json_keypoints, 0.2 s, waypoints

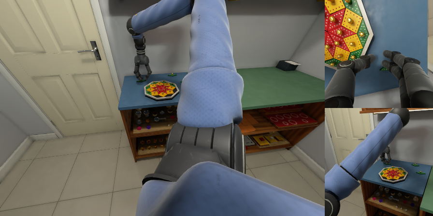R 625 -824 850, 0 1 -100, 97 25 0, 18, tips 0 -21 177, 15 20 179, -15 19 178. Base. Head -64 39. Camera 91 -86 1270, 34 -69 -63, -90 -44 0
{"arm": {"points": [625.5, -825.3, 970.0, 606.6, -828.3, 850.0, 643.8, -818.8, 850.1], "thumb": [0.0, -21.3, 177.0], "index": [15.2, 20.3, 178.6], "middle": [-15.2, 18.9, 178.2]}, "base": [0.0, 0.0, 0.000], "head": [-1.112, 0.680]}

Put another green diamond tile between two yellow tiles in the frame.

{"arm": {"points": [676.4, -870.8, 957.2, 658.5, -873.8, 837.0, 696.7, -867.9, 837.4], "thumb": [0.0, -21.4, 177.0], "index": [15.2, 20.2, 178.6], "middle": [-15.2, 19.3, 178.4]}, "base": [0.1, -0.1, 0.001], "head": [-1.096, 0.680]}
